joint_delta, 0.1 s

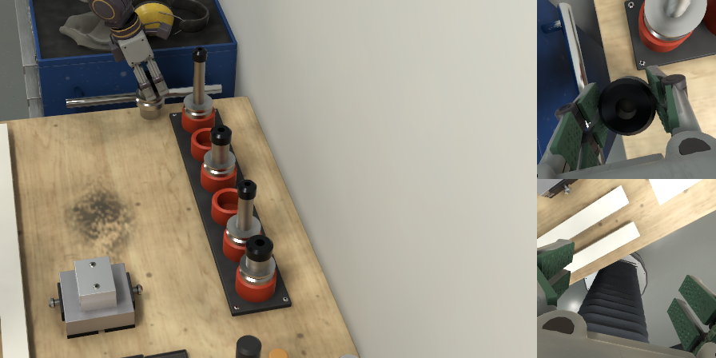R joints 99 17 -84 93 -81 98 -103, 506 51 242, 0 0 -100, 0 -100 0, 112. L joints 34 115 -60 99 93 -50 44, 390 767 87, 22 25 -94, 76 -65 0, 55. Torso joints 384. Camera 1283 -491 1192, -32 68 -66, 87 49 8

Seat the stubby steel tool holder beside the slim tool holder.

R500503501504500500501500 L508516531517506466507490
